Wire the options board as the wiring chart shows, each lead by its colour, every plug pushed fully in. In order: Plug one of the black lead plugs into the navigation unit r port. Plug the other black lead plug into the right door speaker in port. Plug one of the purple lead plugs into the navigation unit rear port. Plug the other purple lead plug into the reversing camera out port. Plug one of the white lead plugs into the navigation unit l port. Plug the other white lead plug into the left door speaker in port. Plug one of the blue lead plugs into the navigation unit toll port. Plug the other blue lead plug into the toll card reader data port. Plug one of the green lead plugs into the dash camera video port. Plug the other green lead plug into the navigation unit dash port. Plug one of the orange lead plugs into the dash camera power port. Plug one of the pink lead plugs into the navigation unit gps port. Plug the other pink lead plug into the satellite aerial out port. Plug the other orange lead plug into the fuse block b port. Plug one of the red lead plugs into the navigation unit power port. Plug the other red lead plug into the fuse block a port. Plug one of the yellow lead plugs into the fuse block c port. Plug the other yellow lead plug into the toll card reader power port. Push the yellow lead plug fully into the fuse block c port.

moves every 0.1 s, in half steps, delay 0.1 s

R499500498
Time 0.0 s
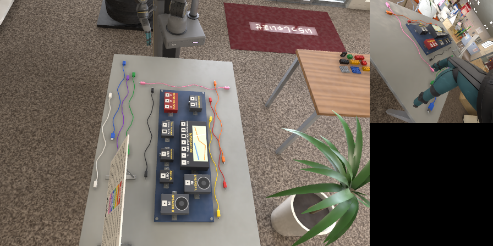C558 R473753545500600500526500404081t513490603i518589604m503590605e514685625

R499496498
R499484498e500486500
R499468498e500468500
R502450499e500452500
R502434499e501442502
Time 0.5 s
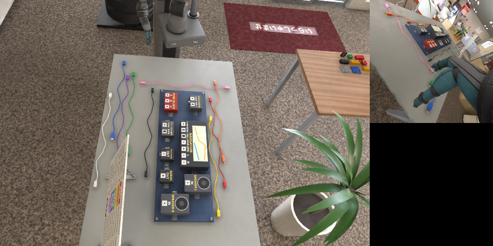C558 R473750545500600500526500404081t513490603i518589604m503590605e514683625

R502430499e502440504
R499432498e501440502
R499438498e500440500
R499438498e500440500
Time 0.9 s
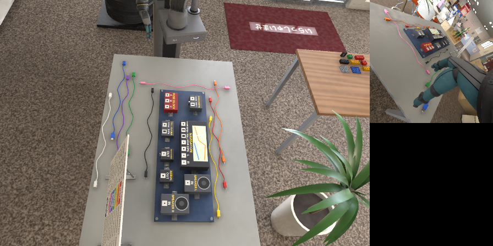C558 R473740545500600500526500404081t513490603i518589604m503590605e515675625

R499440498e500440500
R499440498e500440500
R499440498e500440500
R499442498e500440500
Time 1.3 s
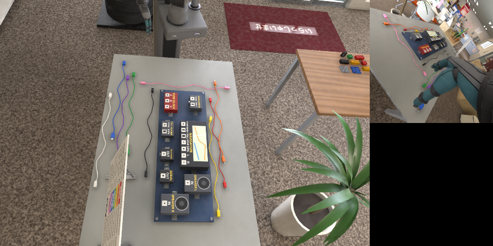C558 R473731545500600500526500404081t513490603i518589604m503590605e515666625

R501446497e499440498
R502458499e498442496
R502474499
hold
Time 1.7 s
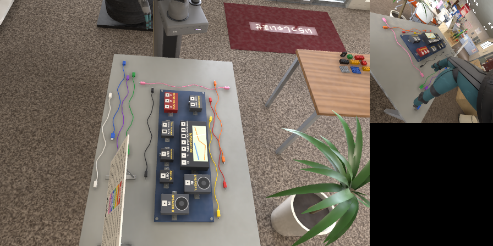C558 R473723545500600500526500404081t513490603i518589604m503590605e514657625

R499494498
hold
hold
hold
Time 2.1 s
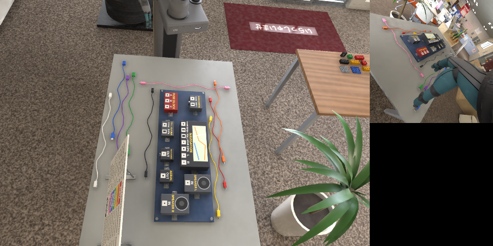C558 R473722545500600500526500404081t513490603i518589604m503590605e514654625

hold
Rm500499500
Ri498500500m500487500
Ri497500500m500460488
Ri496500500m501454471
Ri497500500m502465461
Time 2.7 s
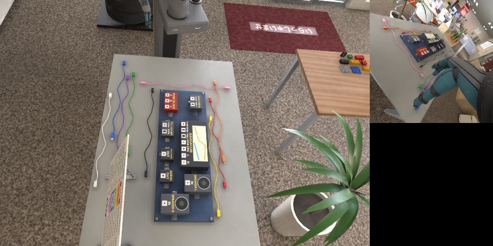C558 R473722545500600500526500404073t513490603i516589604m503561600e514654625

Rm502485470
hold
Rm500499495
Rm500500498
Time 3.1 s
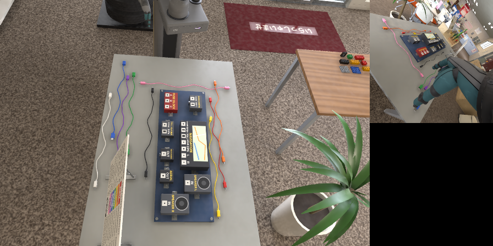C558 R473722545500600500526500404061t513489603i513589604m505537563e514654625

R497502499
R484506503502506505500
R456514509507514516500
R418522517513524529500
R375526529518536545500
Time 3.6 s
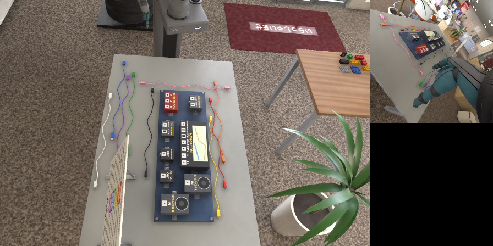C558 R470723546496600502523502403061t513489603i513589604m505537563e514654625

R335524542520544559500
R302514557519550573500
R278498566516550585500
R265476571511544594500
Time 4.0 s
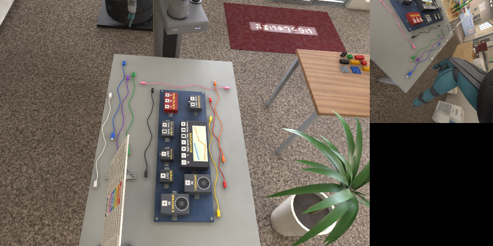C558 R446727553470594515499515401061t513489603i513589604m505537563e513654621

R267454566505532601500
R282436555499516601500e463508462
R308430537492498595500e455510467
R342436518487478584500e447512475
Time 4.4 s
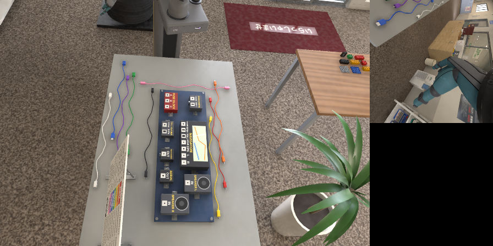C558 R410720563433570526475511404061t513489603i513589604m505537563e510655615

R382454500484458568500
R423478484482440549500
R465506476484430529500
R501530478486428508500e441518504
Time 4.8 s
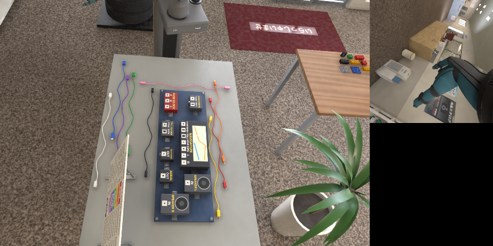C558 R391712563410542507491498400061t513489603i513589604m505537562e502657611

R527548486490430493500e444518512
R542556497494434481500e449516518
R550556504496442476500e455516518
R550550509498454475500e465514515
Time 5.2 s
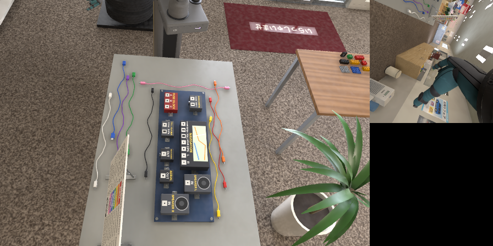C558 R394718560414543474526492404061t513489603i513589604m505537562e494659612

R542540510499466478500e474510511
R528526509500478485500
hold
R507506501
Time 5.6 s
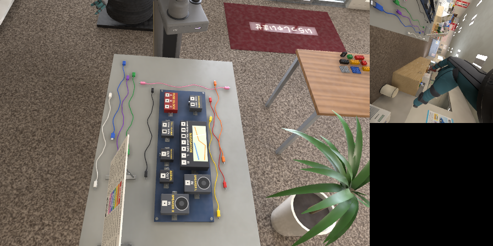C558 R400724561424551460540488409061t513489603i513589604m505537562e489661614

hold
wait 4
R503500497
hold
R503498497
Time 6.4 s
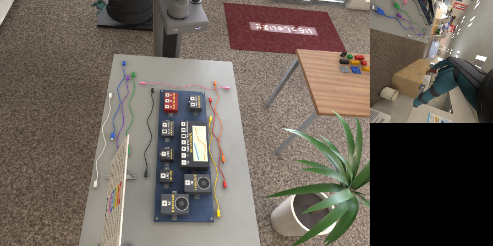C558 R401725561426552458542487410061t513489603i513589604m505537562e489661614

hold
R501498497
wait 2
B500499500
B498495501
B496488502
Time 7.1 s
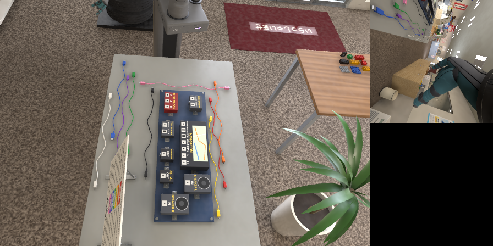C558 R401725561426552458542487410061t513489603i513589604m505537562e489661614

B494480504
B492472505
B489465506
B487459507
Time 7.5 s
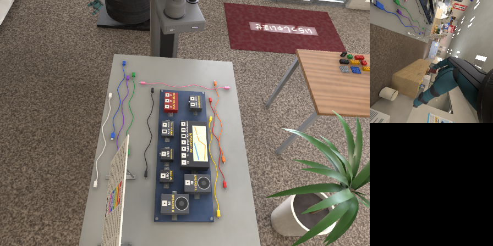C558 R394725560426552457543488411061t513489603i513589604m505537562e482661614

B485452509
B484446510
B482441511
B481437511
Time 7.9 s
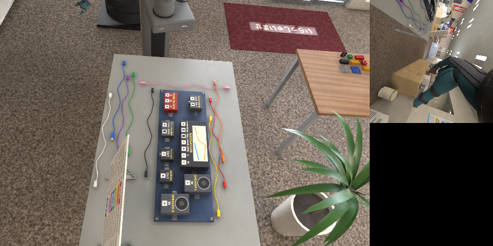C558 R377725558427552455545487412061t513489603i513589604m505537562e463661614

B480433512
B479430513
B478428514
B478426513
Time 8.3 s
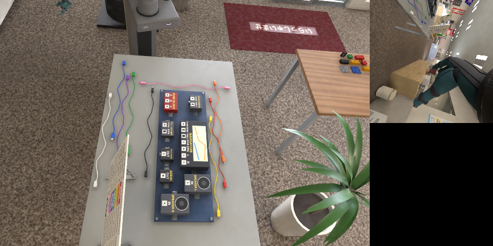C558 R351725554429552453548487413061t513489603i513589604m505537562e436661613

B478425513
B478425513
B478427514
B478429513
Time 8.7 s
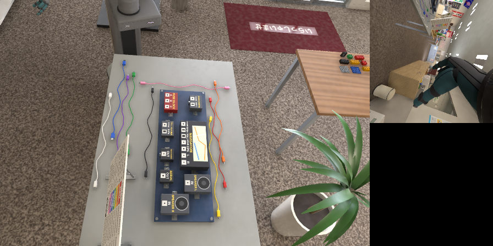C558 R323725548431552450551487415061t513489603i513589604m505537562e405661610

B479431513
B480434512
B482439511
B483444510
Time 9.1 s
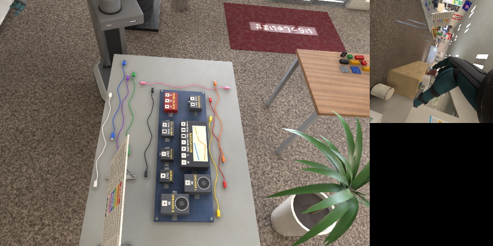C558 R297725542433552448555487417061t513489603i513589604m505537562e377661607

B485449509
B486455508
B488462507
B490469506
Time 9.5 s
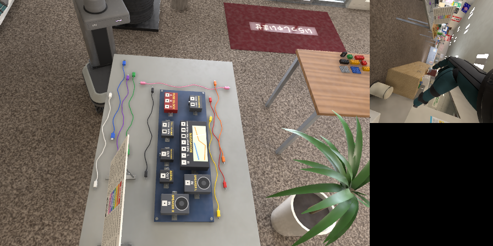C558 R277725537434552446557487419061t513489603i513589604m505537562e356661604

B493476505
B495484503
B498491501
B500495502
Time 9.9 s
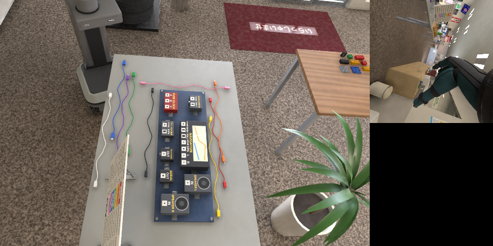C558 R269725534435552445558487419061t513489603i513589604m505537562e346661602

B504494505
B507488509
B512481514
B516474519
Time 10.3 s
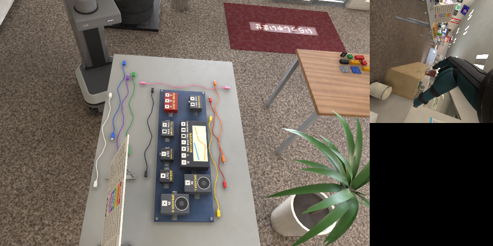C558 R268724531435552444559487420061t513489603i513589604m505537562e344661600

B520468524
B523462529
B527457533
B530452536
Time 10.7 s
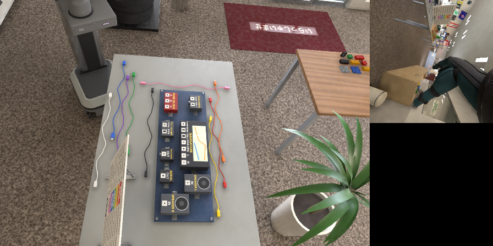C558 R266725513439552440564487424061t513489603i513589604m505537562e338661586

B533447540
B535443543
B538440545
B540438547
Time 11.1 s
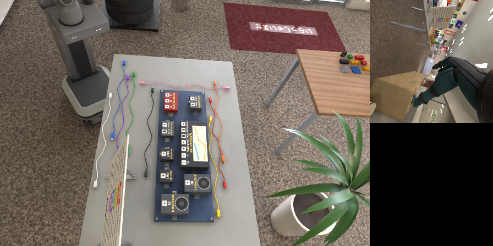C558 R266725486445552435571487430061t513489603i513589604m505537562e330661563

B541436549
B542435550
B542435550
B542435550
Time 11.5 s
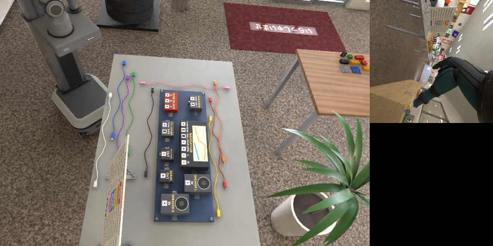C558 R272725443455552427580487442061t513489603i513589604m505537562e323661532

B541435549
B541436548
B539439547
B537442545
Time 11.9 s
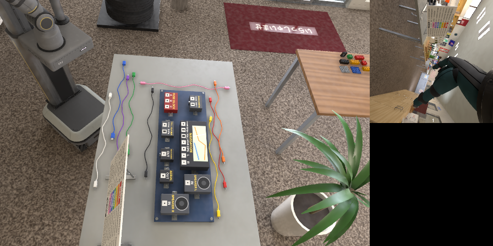C558 R281725410465552422587487452061t513489603i513589604m505537562e321661500

B535445542
B532448538
B529453535
B526458532
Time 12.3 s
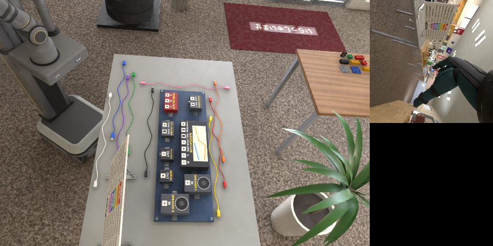C558 R296725374475552418593487464061t513489603i513589604m505537562e323661473

B523464528
B519469523
B514476518
B510482513
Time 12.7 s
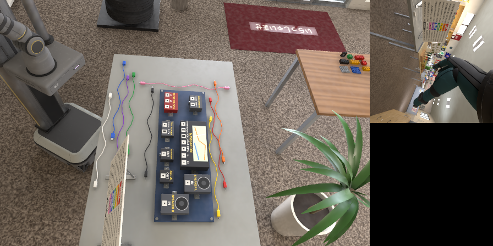C558 R307725354482552417595488472061t513489603i513589604m505537562e326661455

B506489508
B504495505
B509499509
B520499522
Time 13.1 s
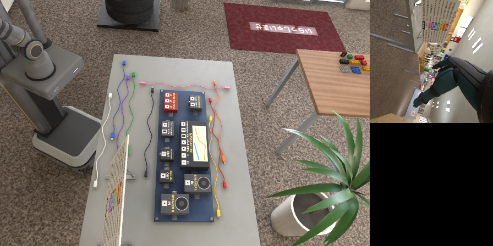C558 R311725347484552416596487474061t513489603i513589604m505537562e327661449

B534498537
B546497551
B556497562
B563497571
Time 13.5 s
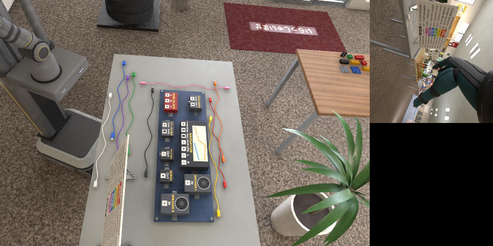C558 R334725341492552415598487483061t513489603i513589604m505537562e341661443

B567497575
B568497575
B565497572
B559497566
